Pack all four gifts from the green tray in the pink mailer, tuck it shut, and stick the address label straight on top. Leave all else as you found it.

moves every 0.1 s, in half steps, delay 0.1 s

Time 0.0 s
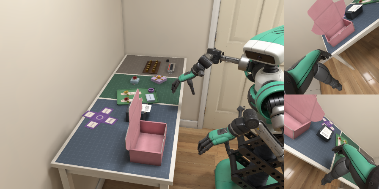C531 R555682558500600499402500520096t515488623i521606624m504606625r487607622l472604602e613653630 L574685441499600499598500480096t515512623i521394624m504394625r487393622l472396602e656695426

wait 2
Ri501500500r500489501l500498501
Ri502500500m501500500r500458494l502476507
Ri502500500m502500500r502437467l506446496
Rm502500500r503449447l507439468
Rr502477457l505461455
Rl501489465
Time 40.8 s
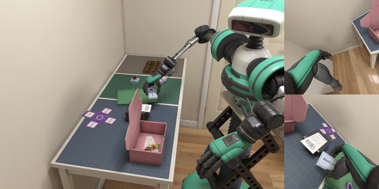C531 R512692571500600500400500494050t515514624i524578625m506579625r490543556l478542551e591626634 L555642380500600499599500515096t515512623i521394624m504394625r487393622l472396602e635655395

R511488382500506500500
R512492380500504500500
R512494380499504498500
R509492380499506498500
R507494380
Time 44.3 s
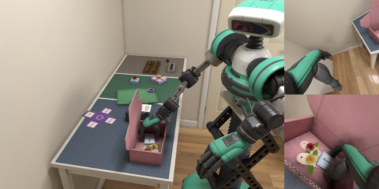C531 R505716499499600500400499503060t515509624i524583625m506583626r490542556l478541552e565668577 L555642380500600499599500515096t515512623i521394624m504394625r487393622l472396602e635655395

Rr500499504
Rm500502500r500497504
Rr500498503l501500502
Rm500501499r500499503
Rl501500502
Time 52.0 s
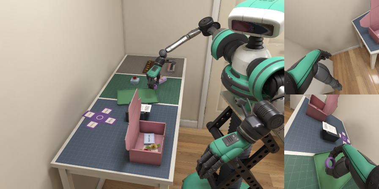C531 R517696601500600500434500425035t515520624i524569625m507571626r490543557l478541552e600604637 L555642380500600499599500515096t515512623i521394624m504394625r487393622l472396602e635655395

R524476381497514500500e492484496
R526478382497514500500
R524476381497514500500
R524478381496516498500
R519480382497516500500
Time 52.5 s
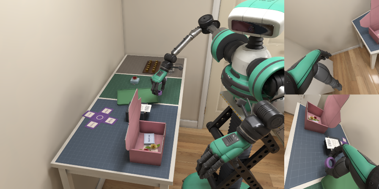C531 R523691571500600501425501434035t515520624i524569625m507571626r490543556l478541551e596606636 L555642380500600499599500515096t515512623i521394624m504394625r487393622l472396602e635655395

R515482383497518500500
R501488385498518501500
R483494386498518501500
R471500387500516500500
R462502386499516498500
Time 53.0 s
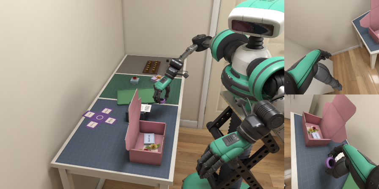C531 R523688541500600499416499446035t515520624i524569625m507571626r490543556l478541551e585644626 L555642380500600499599500515096t515512623i521394624m504394625r487393622l472396602e635655395

R456502385499516498500e423598382
R456500385500516500500m499494498l500501499e424570378
R456500385500516500500e430550376
R458502387500514500500e440534378
R463502403500512500500
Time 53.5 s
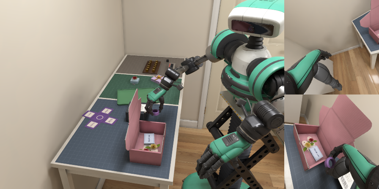C531 R512688512500600500409500458035t515520624i524569625m506571625r490543556l478542551e566662595 L555642380500600499599500515096t515512623i521394624m504394625r487393622l472396602e635655395

R473502424500510500500
R484502456
R493502482
hold
hold
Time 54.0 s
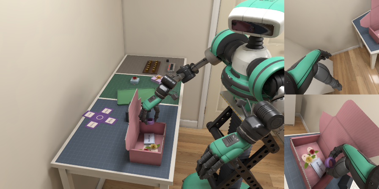C531 R506689498500600500407500463035t515520624i524569625m506571625r490543556l478542551e561663583 L555642380500600499599500515096t515512623i521394624m504394625r487393622l472396602e635655395

R501500502
hold
R500504500
R498516501
R498534501
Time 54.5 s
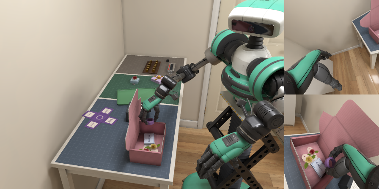C531 R506689499500600500407500463035t515520625i524569625m506571625r490543556l478542551e562664583 L555642380500600499599500515096t515512623i521394624m504394625r487393622l472396602e635655395

R498556501
R499570498
R500574500
R500566500
R500552500
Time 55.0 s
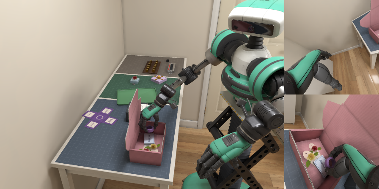C531 R506705499500600500407500463035t515520625i524569625m506571625r490543556l478542551e567668584 L555642380500600499599500515096t515512623i521394624m504394625r487393622l472396602e635655395

R500538500
R500524500
R500516500t499506499i500499500m500496499
Rt500501500m500499500
Rt500499500i500501500m500501500
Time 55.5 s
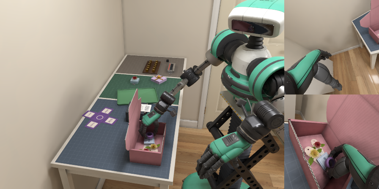C531 R506713499500600500407500463035t515520624i524569625m506571625r490543556l478542551e568669583 L555642380500600499599500515096t515512623i521394624m504394625r487393622l472396602e635655395

Rt500499500i500502500m500501500
Rt500498500i500503500m500502500
Rt500498500i500503500m500503500
Rt500495500i500506500m500505500r500499502l500499501
Rt500497500i500506500r500498506l501497503
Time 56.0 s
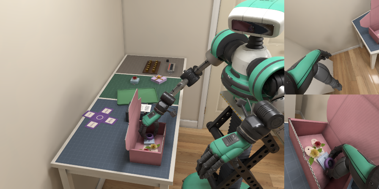C531 R506713499500600500407500463041t515517625i524572625m506575626r490543556l478542551e568669583 L555642380500600499599500515096t515512623i521394624m504394625r487393622l472396602e635655395

Rr500499504l501499504
Rr500497504l501499506
Rm501501500r500498504
Rl500499504
Rt500501500
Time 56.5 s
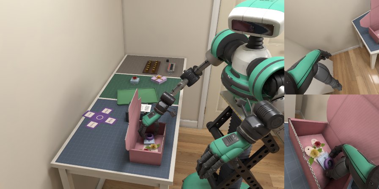C531 R506713499500600500407500463048t515515625i524578625m506578626r490540563l479540557e568669583 L555642380500600499599500515096t515512623i521394624m504394625r487393622l472396602e635655395

Rr500500502
Rl501500501
R502496499
R502484499
R500464500r500501500e487488506
R500438503
R501414504t500504500i500497501m500495500
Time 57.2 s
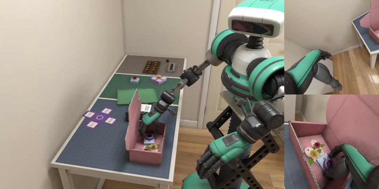C531 R506708499500600500407500463048t515515625i524578625m507579626r490540566l479539559e566667584 L555642380500600499599500515096t515512623i521394624m504394625r487393622l472396602e635655395

R507398515496502501500t500505500i500491501m500494500
R511392532491504502500t500505500i500495500m500494500
R519396551490508503500t500505500i500494500m500494500
R523400565485510504500t500504500
R520406571483512504500t500501500i500498500m500499500e515474568
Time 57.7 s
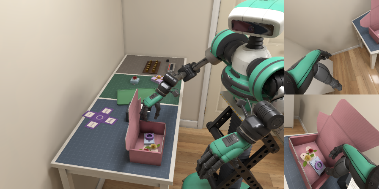C531 R509682506497600494406495467034t515522625i524570626m507570626r490540566l479539559e566663593 L555642380500600499599500515096t515512623i521394624m504394625r487393622l472396602e635655395

R509410573483512504500t500505499i500496499m500497499r500500499l500500499
R486414574484512503500t500503500i500499500m500499500r499500500l499500500
R461424569483512504500t500502500l500500501
R432436556484512506500i500501500r500500501l500500501
R414450543484512506500
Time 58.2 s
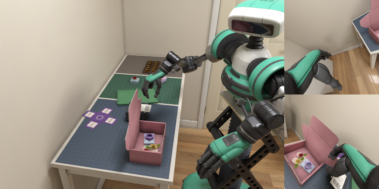C531 R506661523491597479403487479028t515525624i524568626m507568626r490540566l479539560e568656606 L555642380500600499599500515096t515512623i521394624m504394625r487393622l472396602e635655395

R398462528483512504500
R388470518483512504500
R384474514484512506500
R385476512482512507500
R387476511482512507500
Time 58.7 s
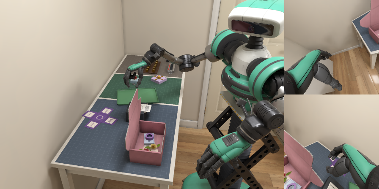C531 R478652528485593466402481491028t515525625i524568625m507568626r490540566l479539560e561653599 L555642380500600499599500515096t515512623i521394624m504394625r487393622l472396602e635655395

R394478510485512507500
R414482509488510507500
R438488507491508505500
R467494504
hold
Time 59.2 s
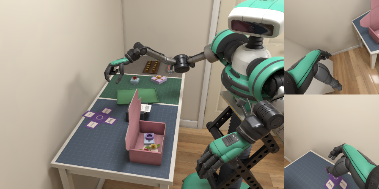C531 R456647530479588457403477501028t515525625i524568625m507568626r490540566l479539560e554650591 L555642380500600499599500515096t515512623i521394624m504394625r487393622l472396602e635655395

hold
R502498499
hold
B498505496
B495512489
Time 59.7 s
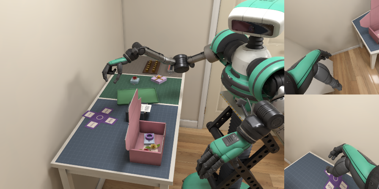C531 R455647530478588457403476501028t515525625i524568625m507568626r490540566l479539560e554650591 L555642380500600499599500515096t515512623i521394624m504394625r487393622l472396602e635655395

B491520481
B488526476
B486533470
B484538465
B482542461
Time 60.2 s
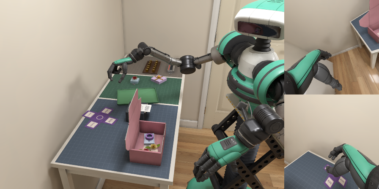C531 R465647533474588459403476509028t515525625i524568625m507568626r490540566l479539560e570650584 L552642374500600499600500507096t515512623i521394624m504394625r487393622l472396602e632655381

B481544460
B481545458
B481545458
B481544459
B483542462
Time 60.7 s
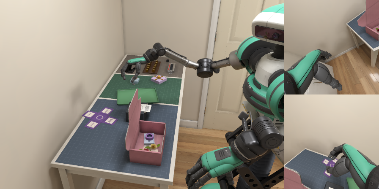C531 R482647534469588463406476523028t515525625i524568625m507568626r490540566l479539560e594650569 L545642365500600499600500492096t515512623i521394624m504394625r487393622l472396602e625655360

B484537465
B486532470
B488526476
B492519483
B495511489
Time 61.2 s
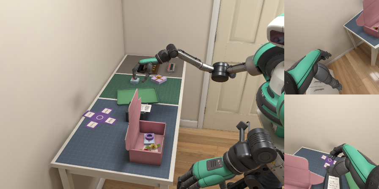C531 R495647533465588467409476533028t515525625i524568625m507568626r490540566l479539560e608650558 L539642358500600500598500482096t515512623i521394624m504394625r487393622l472396602e619655346

hold
hold
hold
hold
hold
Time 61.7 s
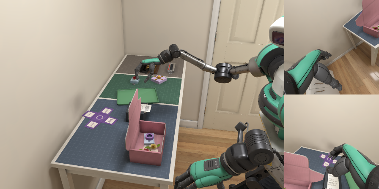C531 R496647534465588467409476535028t515525625i524568625m507568626r490540566l479539560e609650557 L538642359500600499598500480096t515512623i521394624m504394625r487393622l472396602e618655346

hold
hold
hold
hold
hold
